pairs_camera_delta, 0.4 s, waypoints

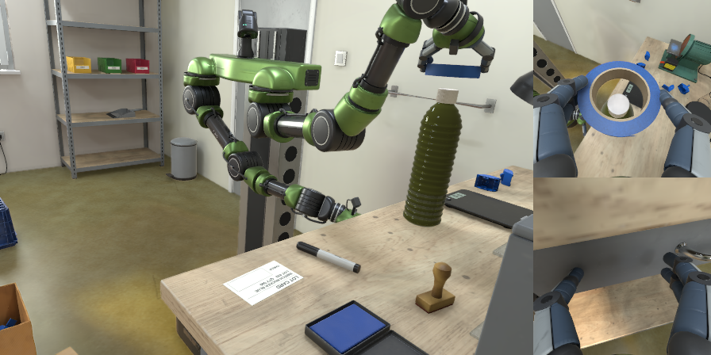R 289 189 1049, 43 54 -72, -89 10 -46, 110, tips 0 -64 146, 12 64 147, -12 63 146. L 413 -248 864, 37 30 88, 88 21 -43, 99, tips 0 58 146, 12 -55 147, -12 -62 147. Camera 550, 6 -94 -32

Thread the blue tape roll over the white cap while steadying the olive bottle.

R: position x=-28 y=-54 z=+34 rotation rx=-4.6 ry=-4.1 rz=-4.8 grip=-15 thumb thumb_x=+0 thumb_y=+8 thumb_z=+0 index index_x=+0 index_y=-9 index_z=+0 middle middle_x=+0 middle_y=-7 middle_z=+0 | L: position x=+1 y=+0 z=+0 grip=-15 thumb thumb_x=+0 thumb_y=-12 thumb_z=+1 index index_x=+0 index_y=+3 index_z=+0 middle middle_x=+0 middle_y=+19 middle_z=+2
